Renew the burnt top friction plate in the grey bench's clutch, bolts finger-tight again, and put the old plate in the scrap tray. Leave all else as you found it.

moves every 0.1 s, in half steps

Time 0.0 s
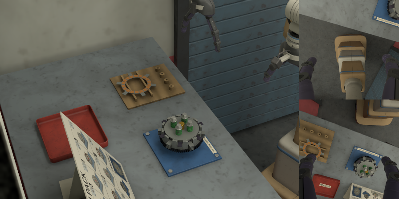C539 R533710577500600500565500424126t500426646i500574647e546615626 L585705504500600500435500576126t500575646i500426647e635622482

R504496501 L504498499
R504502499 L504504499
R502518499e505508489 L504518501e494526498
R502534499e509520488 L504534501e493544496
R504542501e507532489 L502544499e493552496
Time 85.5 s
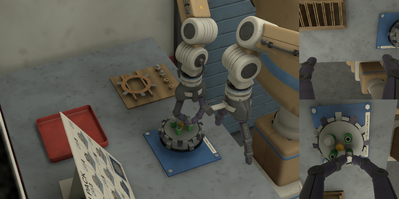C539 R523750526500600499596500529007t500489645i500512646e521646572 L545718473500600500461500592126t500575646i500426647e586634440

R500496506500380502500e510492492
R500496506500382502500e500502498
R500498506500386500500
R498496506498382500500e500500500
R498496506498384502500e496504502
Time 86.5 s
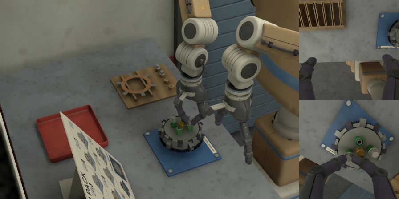C539 R523750527500600500411500546007t500488646i500512646e522644571 L545718473500600500461500592126t500575646i500426647e586634440

R500498502498392500500t500499500i500501500
R500498502500432500500t500497500i500503500
R500498502500476500500t500495500i500505500
hold
hold
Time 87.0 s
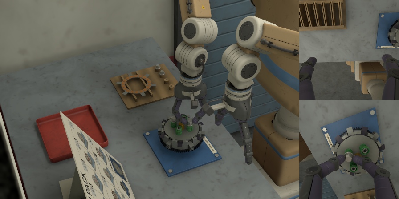C539 R522750527500600500400500496016t500483646i500516647e523643571 L545718473500600500461500592126t500575646i500426647e586634440

R502496504500550500500i500502500
R502496504500600500500
R502498502500618500500
R502498502500616500500
R500496502502618500500t500499500
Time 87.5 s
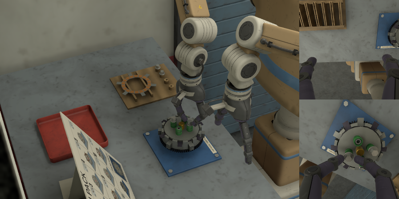C539 R523750527501600500429501570018t500482646i500517647e519648573 L545718474500600500461500592126t500575646i500426647e586634440

R500496502502620502500
R502498502500618502500
R502498502500616500500
R502498502500616500500
R502498502500616500500
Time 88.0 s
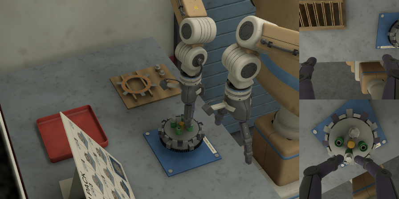C539 R522749527500600500533500594019t500481646i500518647e515655575 L545718474500600500461500592126t500575646i500426647e586634440

R502498504500618500500
R502498502502616500500e496518498
R502498502502618500500e502506494
R502498502502618500500e500502498
R502498502500616500500e502498498
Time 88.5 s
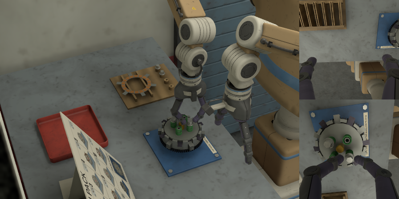C539 R522749527500600500599500512019t500481646i500518647e513658575 L545718474500600500461500592126t500575646i500426647e586634440

R502498502500618500500 L502498502
R502496502500618500500e500500500
R502498502500620500500e502496498
R502498502500618500500e502496498
R502498504502616500500
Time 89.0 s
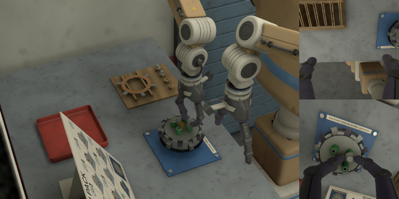C539 R522749527500600500562500422019t500481646i500518647e513658575 L545718473500600500461500592126t500575646i500426647e586634440

R502496502500616500500e500500500
R502498502500618500500t500506500i500495500
R502498502500616500500e500504498
R502500502500608500500i500495500e502498498
R502498502500566500500t500506500i500495500
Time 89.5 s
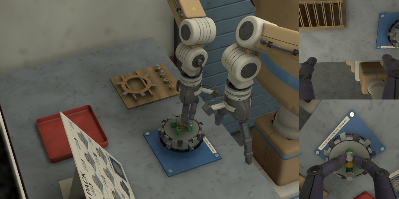C539 R523750527500600500450500413011t500487646i500514647e513658575 L545718473500600500461500592126t500575646i500426647e586634440

R502498502500524500500t500506500i500499500
Rt500504498i500494498
Rt500509495i500485493
R500498502500490500500t500514492i500477488
R500498502500450500500t500516492i500476488
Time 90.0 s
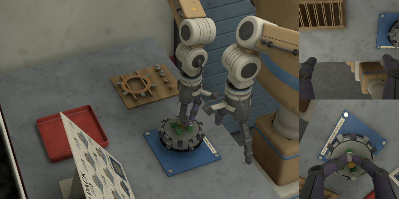C539 R523750527500600500444500417007t500489646i500512646e513658575 L545718473500600500461500592126t500575646i500426647e586634440

R502498502500406500500i500476488
R502496504500388500500e510478496
R502496504500384500500
R502498504500384500500
R502498504500384500500e512476495
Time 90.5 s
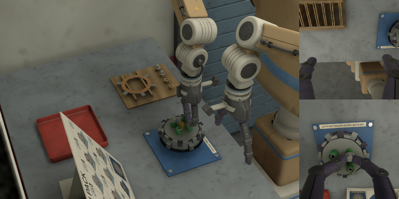C539 R522750527500600500540500408007t500489646i500513646e516653574 L545718473500600500461500592126t500575646i500426647e586634440

R502496504500382500500
R502496504500384500500
R502498504500382500500e516478491
R502496506500382500500
R502496506500384502500
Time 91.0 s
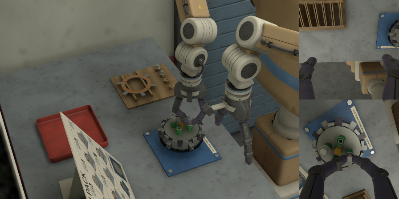C539 R523750526501600500600499497007t500489646i500512646e520647573 L545718473500600500461500592126t500575646i500426647e586634440

R502496506500384502500
R502496506500382500500e510492494
R500498506500382500500e502500498
R500496506500380502500
R500496506498380502500e498502500
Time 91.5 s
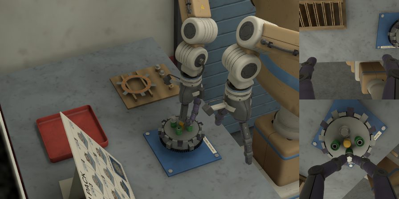C539 R523750526500600500545500589007t500489646i500512646e523644571 L545718473500600500461500592126t500575646i500426647e586634440

R500496506500384500500
R498496504500386500500e498504500
R498496504498384500500e494506504
R498496504498384500500e498502502
R500496504498384500500e498502500
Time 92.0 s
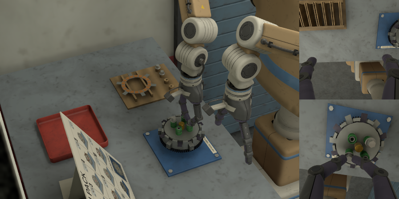C539 R523749527501600500441500580007t500488646i500512646e522644571 L545718473500600500461500592126t500575646i500426647e586634440

R500496504498382500500t500512495i500482492e500502498
R500496504498382500500t500504499i500494498e500500500
R500496502500392500500t500499500i500501500
R500498502500432500500t500497500i500503500
Rt500495500i500505500
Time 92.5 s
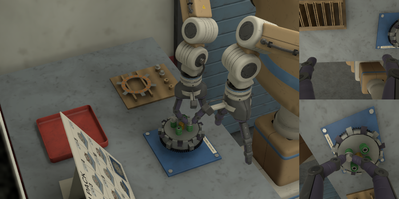C539 R523749527500600501400500497010t500486647i500513647e523643570 L545718473500600500461500592126t500575646i500426647e586634440

hold
Rt500497500
R502498502500508500500
R502496502500550500500i500501500
R502496502500594500500
